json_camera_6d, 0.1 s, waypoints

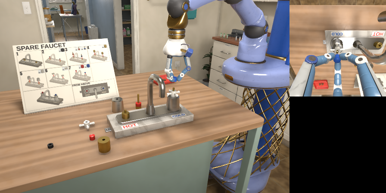R 112 -71 835, 0 91 41, -99 -6 13, 14, tips 0 -16 144, 11 7 144, -13 8 144. Base. Camera 1290, -1 -91 -41
{"arm": {"position": [0.112, -0.071, 0.835], "rotation": [-0.143, 0.406, -0.903, -0.990, -0.056, 0.131], "gripper": 0.014, "thumb": [0.000, -0.016, 0.144], "index": [0.011, 0.007, 0.144], "middle": [-0.013, 0.008, 0.144]}, "base": [0.000, 0.000, 0.000]}

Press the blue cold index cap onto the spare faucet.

{"arm": {"position": [0.112, -0.051, 0.845], "rotation": [-0.157, 0.401, -0.903, -0.988, -0.068, 0.141], "gripper": 0.000, "thumb": [0.000, -0.011, 0.142], "index": [0.002, 0.002, 0.140], "middle": [-0.004, 0.003, 0.140]}, "base": [0.000, 0.000, 0.000]}
